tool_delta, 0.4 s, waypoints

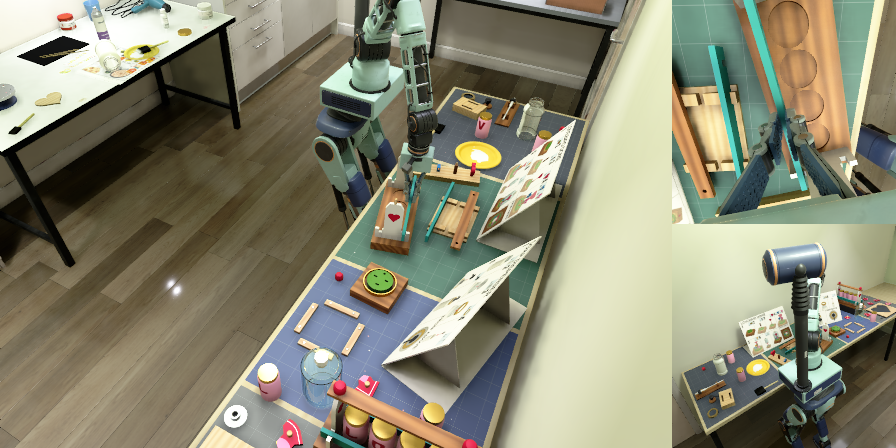R 251 1050 1209, 0 100 0, -97 0 24, 8. Base. Camera 1141, 1 70 72, 100 -1 0

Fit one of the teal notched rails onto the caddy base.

R500501509500500500492 B500500500
